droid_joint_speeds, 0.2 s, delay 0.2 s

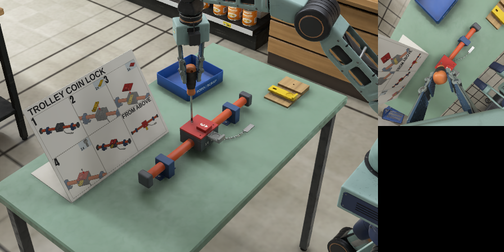R joints -18 41 -10 54 7 85 47, 626 142 1116, 0 0 -100, -61 -80 0, 31. Torso joints 371. Base. Camera -248 1197 2025, 50 -60 -63, -77 -64 -1

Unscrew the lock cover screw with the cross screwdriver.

[0.18, -0.01, 0.40, 0.00, -0.26, -0.01, -1.95, 0.84, 0.000, 0.000, 0.000, 0.00]
